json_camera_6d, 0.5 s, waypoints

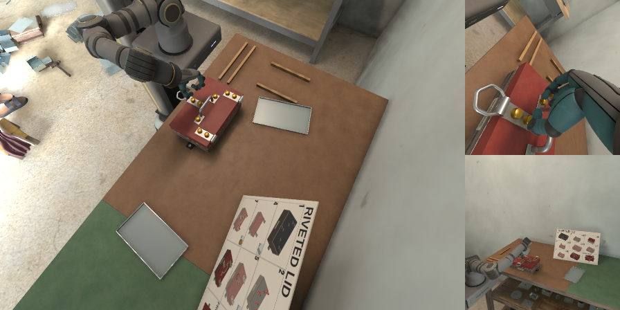R -118 -202 703, 17 47 87, 72 -66 22, 11, tips 14 23 91, 15 56 91, 6 36 62. Base. Camera 702, -1 -35 -94
{"arm": {"position": [-0.118, -0.202, 0.703], "rotation": [-0.675, -0.586, 0.448, 0.718, -0.661, 0.218], "gripper": 0.011, "thumb": [0.014, 0.023, 0.091], "index": [0.015, 0.056, 0.091], "middle": [0.006, 0.036, 0.062]}, "base": [0.000, 0.000, 0.000]}

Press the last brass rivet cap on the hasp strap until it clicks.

{"arm": {"position": [-0.118, -0.202, 0.704], "rotation": [-0.675, -0.586, 0.448, 0.718, -0.662, 0.215], "gripper": 0.011, "thumb": [0.014, 0.023, 0.091], "index": [0.015, 0.056, 0.091], "middle": [0.006, 0.036, 0.062]}, "base": [0.001, -0.034, -0.002]}
